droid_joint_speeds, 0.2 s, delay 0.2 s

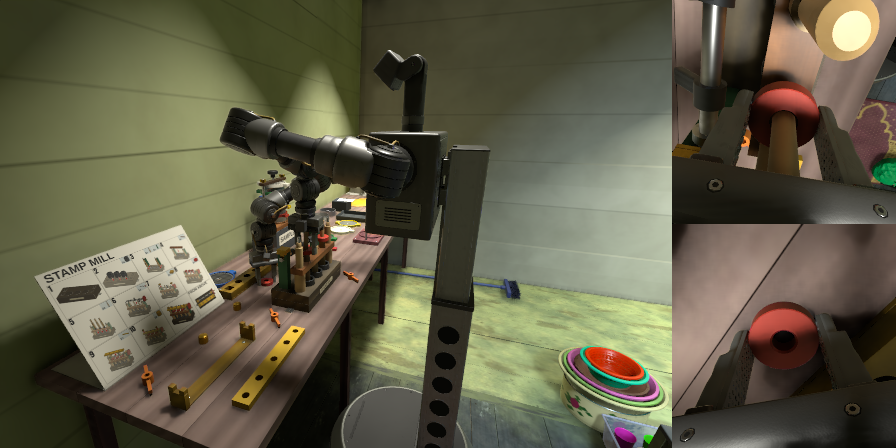R joints 79 -16 -123 46 -60 12 17, 557 28 14, 0 0 -100, 63 78 0, 49. L joints 104 5 -113 127 -64 -1 120, 363 69 184, 0 0 -100, -100 -1 0, 47. Torso joints 804. Base. Camera -98 996 591, 34 -89 -29, -93 -36 1

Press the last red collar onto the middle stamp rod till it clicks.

[0.01, 0.02, 0.03, 0.07, -0.01, -0.04, 0.03, 0.67, 0.08, 0.01, 0.06, 0.08, -0.02, 0.04, 0.08, 0.44, 0.000, 0.000, 0.000, 0.00]
